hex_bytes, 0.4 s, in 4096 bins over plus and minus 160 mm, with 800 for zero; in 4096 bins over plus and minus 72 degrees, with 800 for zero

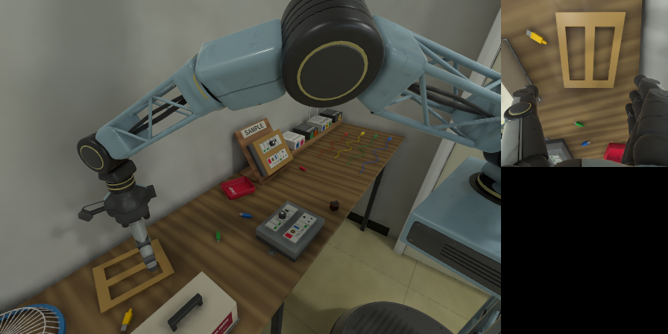R -305 509 458, 1 100 0, -54 0 84, 152, tips 0 -96 173, 30 95 176, 0 95 175, -30 95 176. Camera 1431, -1 53 85, 100 2 0

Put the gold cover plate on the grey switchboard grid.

9B886C9CB8057FD7C4000800800800800800800800800800800800800
